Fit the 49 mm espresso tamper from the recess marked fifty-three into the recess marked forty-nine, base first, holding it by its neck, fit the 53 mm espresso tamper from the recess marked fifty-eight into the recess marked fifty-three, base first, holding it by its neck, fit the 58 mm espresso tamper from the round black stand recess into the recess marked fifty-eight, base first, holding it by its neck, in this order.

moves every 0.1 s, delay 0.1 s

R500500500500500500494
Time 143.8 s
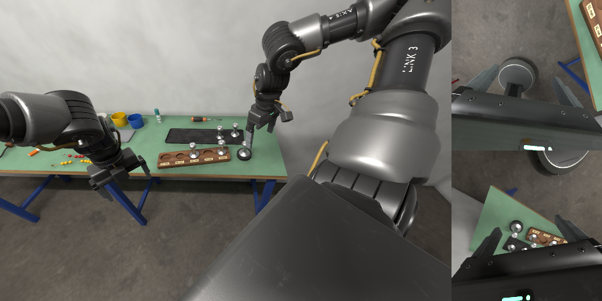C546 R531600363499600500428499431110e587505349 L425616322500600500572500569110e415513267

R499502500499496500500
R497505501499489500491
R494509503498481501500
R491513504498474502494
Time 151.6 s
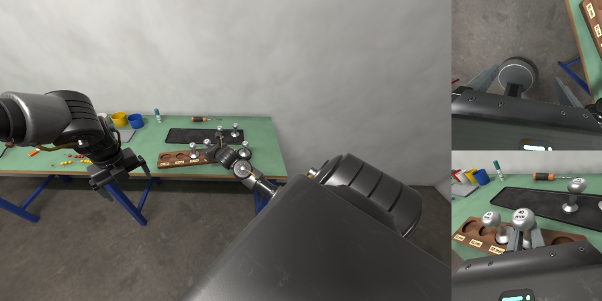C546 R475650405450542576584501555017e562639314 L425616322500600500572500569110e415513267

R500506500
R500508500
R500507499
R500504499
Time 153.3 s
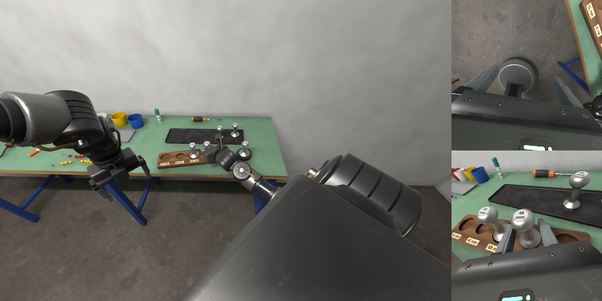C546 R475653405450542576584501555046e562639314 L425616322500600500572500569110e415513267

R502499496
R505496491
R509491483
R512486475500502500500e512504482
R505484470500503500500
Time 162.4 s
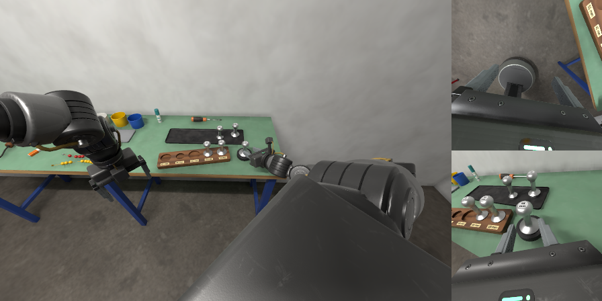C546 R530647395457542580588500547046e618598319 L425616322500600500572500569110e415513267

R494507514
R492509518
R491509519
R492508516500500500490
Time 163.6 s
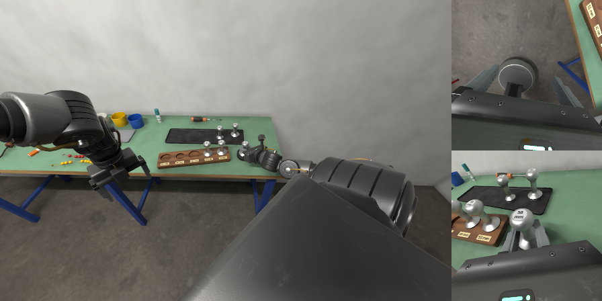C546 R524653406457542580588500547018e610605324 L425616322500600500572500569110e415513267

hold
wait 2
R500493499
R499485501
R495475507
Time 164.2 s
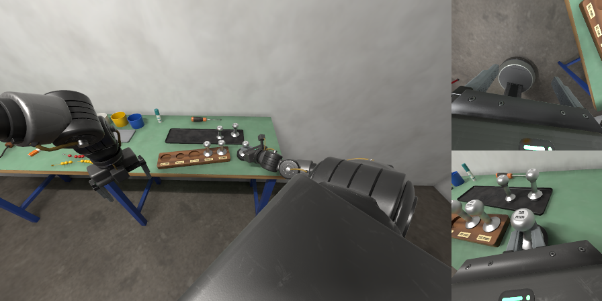C546 R524652406457543580588500547017e611604324 L425616322500600500572500569110e415513267

R488471514
R477468522501500500500
R467469527
R459471526
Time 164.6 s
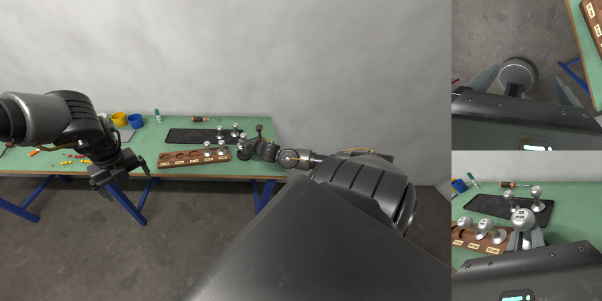C546 R517640413457542580588500547017e606600334 L425616322500600500572500569110e415513267

R454474522
R450477516
R448480509500500500500
R445483502
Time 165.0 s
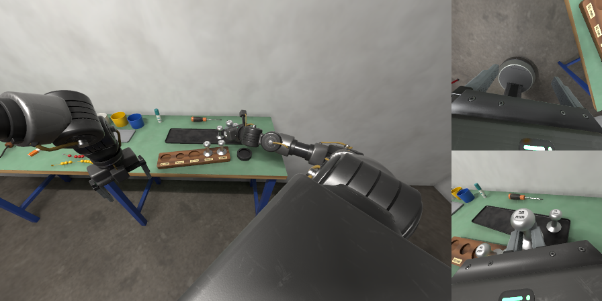C546 R501631421457542580588500547017e593605341 L425616322500600500572500569110e415513266

R444487496
R445493488
R447500480
R452510472
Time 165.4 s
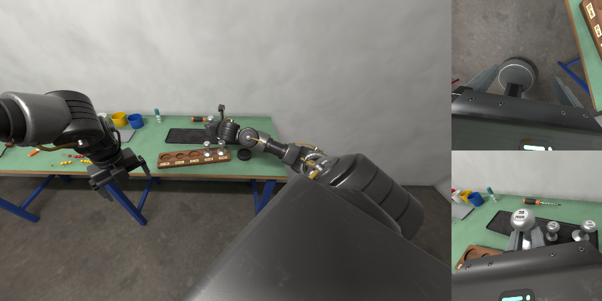C546 R478626420457542580588500547017e573613346 L425616322500600500572500569110e415513266

R460520468
R471532468
R482539473e483515489
R491538482
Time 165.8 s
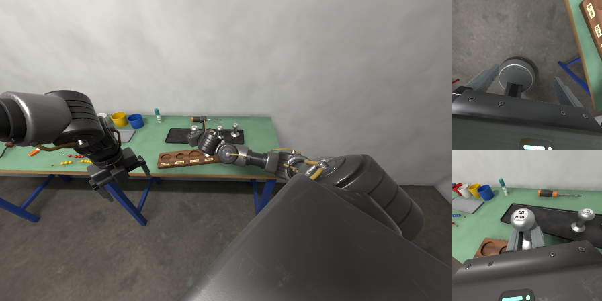C546 R461633408457542580588500547017e559618346 L426616322500600500572500569110e415513267

R497531491
R500520497
R501513499
R500507500
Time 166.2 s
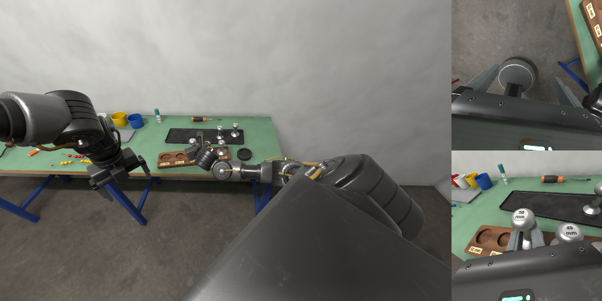C546 R458647403457542580588500547017e556623341 L425616322500600500572500569110e415513266

R500504499
hold
hold
R500499500
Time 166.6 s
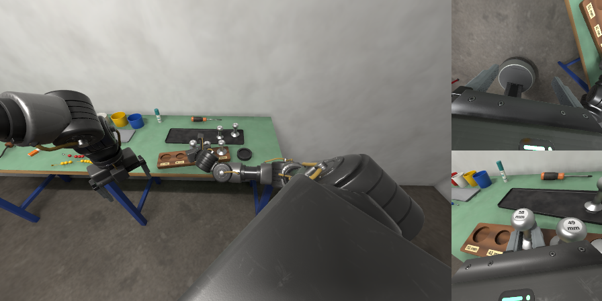C546 R458649403457542580588500547017e556623341 L425616322500600500572500569110e415513266

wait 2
R498499498
R497500496499500500500
R497500497
R499500499
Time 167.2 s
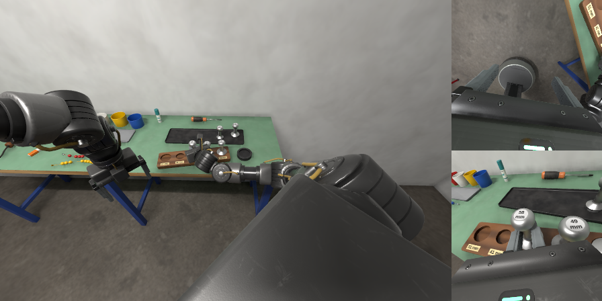C546 R457649402457543580588500547017e555624341 L425616322500600500572500569110e415513267

R500503500
R500506500
R500507499
R500506499
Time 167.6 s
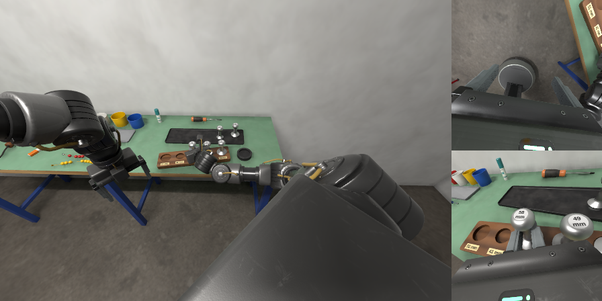C546 R457651402457543580588500547017e554624340 L425616322500600500572500569110e415513266

hold
R501501500
hold
hold
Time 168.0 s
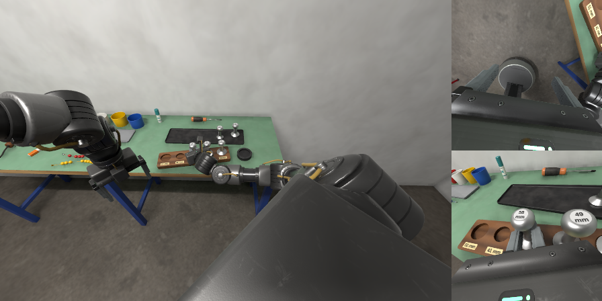C546 R457653402457543580588500547017e554625340 L425616322500600500572500569110e415513267

R500500500500500500529
hold
hold
hold
hold
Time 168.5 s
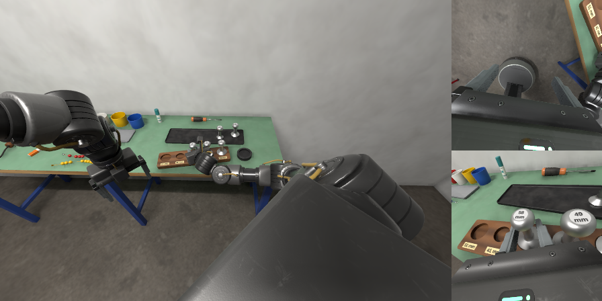C546 R457653402457543580588500547046e554625340 L425616322500600500572500569110e415513267

hold
Re500495506
Re502485517
Re502476525
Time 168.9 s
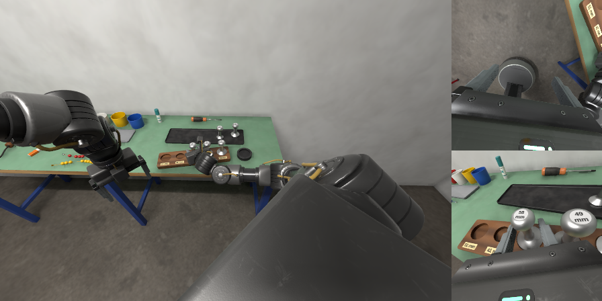C546 R457653402457543579588500547046e555624341 L425616322500600500572500569110e415513267

Re500473526
Re498472525
R501501500e497472523
Re495472522
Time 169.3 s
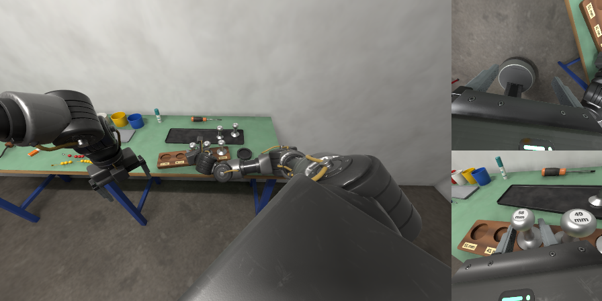C546 R457652402457542580588500547046e555613351 L425616322500600500572500569110e415513267

Re494473520
Re492473518
Re491473517
Re489473516
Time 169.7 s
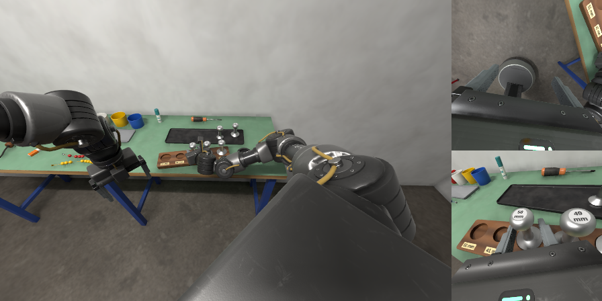C546 R457653402457542580588500548046e552602359 L425616322500600500572500569110e415513267

R501500499e488474514
R500500499499501500500e487474512
R500500500e487475511
Re486476510
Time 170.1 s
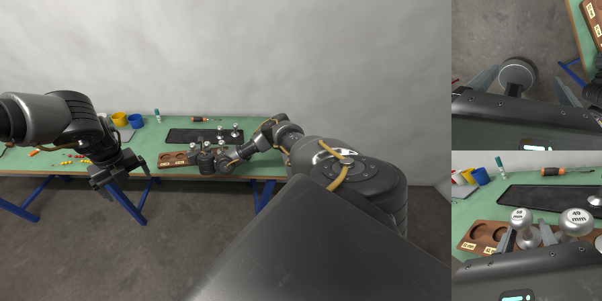C546 R457653402457543580588500547046e547591365 L425616322500600500572500569110e415513267

Re485475509
R500500499e482474508
R500500499e481476506
Re480476505
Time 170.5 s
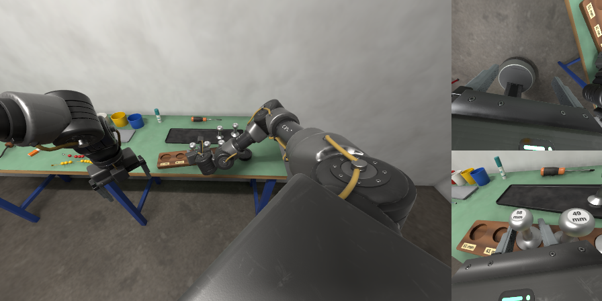C546 R457653402457543580588501547046e540580369 L425616322500600500572500569110e415513267

Re480477503
Re480479502
R502497496e485483501
R506495490e494487501
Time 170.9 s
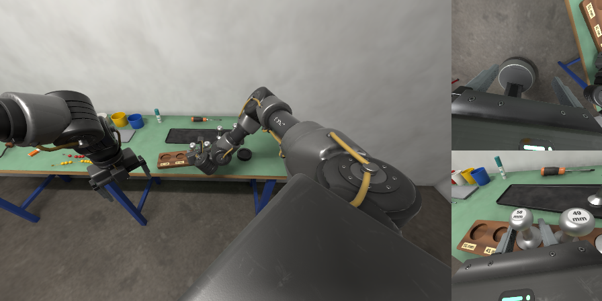C546 R457653402457543580588501547046e531571370 L425616322500600500572500569110e415513267

R510489482e502487502
R513485475e503486503
R515479472e504482503
R516475470e500477503
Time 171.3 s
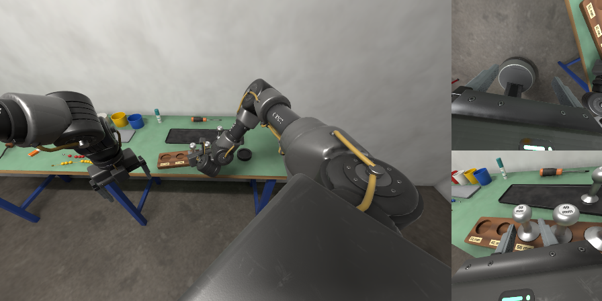C546 R461649395457543579588501547046e530565371 L425616322500600500572500569110e415513267

R515473471e501476502
R512474474e509485502
R509478481e518496503
R507484487e520503502
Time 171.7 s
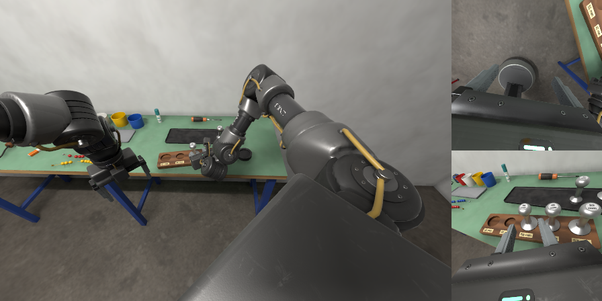C546 R467638384457543579588500547046e531556372 L425616322500600500572500569110e415513267

R504491494e513503501
R501496498e505501500
hold
hold
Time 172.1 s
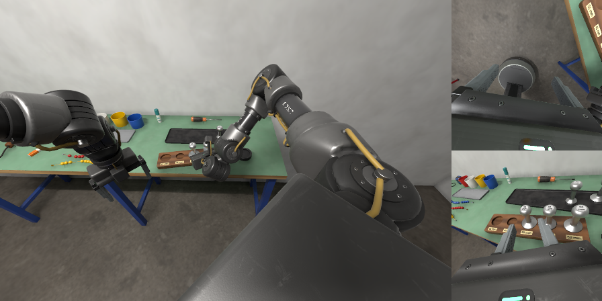C546 R469633380457543580588500547046e536557373 L425616322500600500572500569110e415513266

hold
hold
hold
hold
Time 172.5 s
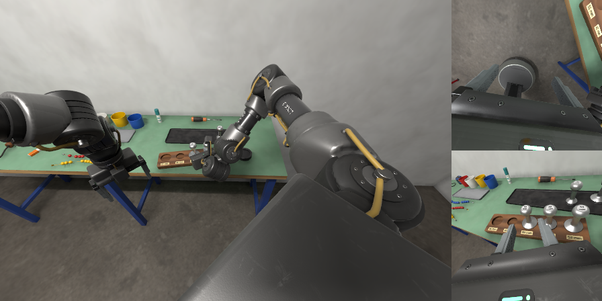C546 R469633380457543580588500547046e536557373 L425616322500600500572500569110e415513267

hold
hold
hold
hold
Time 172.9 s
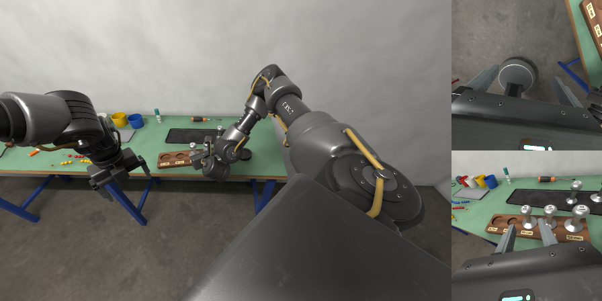C546 R469633380457543580588500547046e536557373 L425616322500600500572500569110e415513267

hold
hold
hold
hold
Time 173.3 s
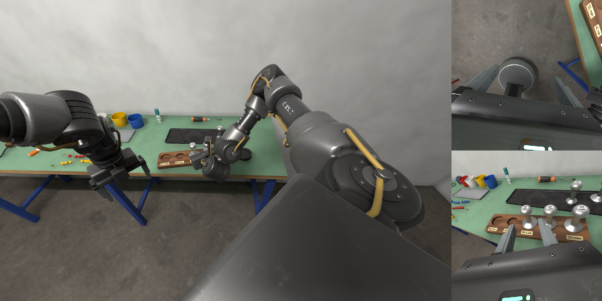C546 R469633380457543580588500547046e536557373 L425616322500600500572500569110e415513267

done
